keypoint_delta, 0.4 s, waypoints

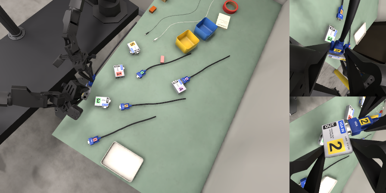R -215 853 307, 56 73 40, 49 -68 55, 49. L -191 829 375, 33 77 -55, 9 -60 -79, 32. Camera 992, 6 94 33, 100 -7 0

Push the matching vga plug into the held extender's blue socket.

R500500497506494505496508494 L500500500501492489499508510
